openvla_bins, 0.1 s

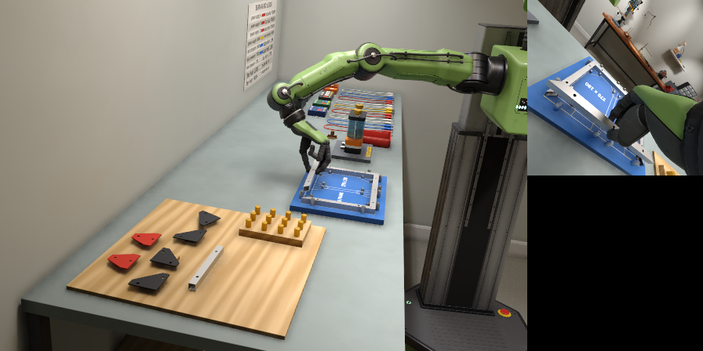R 141 -18 1534, -6 99 15, 97 9 -23, 9, tips 15 34 124, 25 58 126, 7 58 125, -10 43 56. Base. Camera 592, 7 -93 -36

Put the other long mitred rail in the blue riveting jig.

128 130 127 128 129 129 0 128 128 128 128 128 128 128 128 128 128 128 128 128 128 128
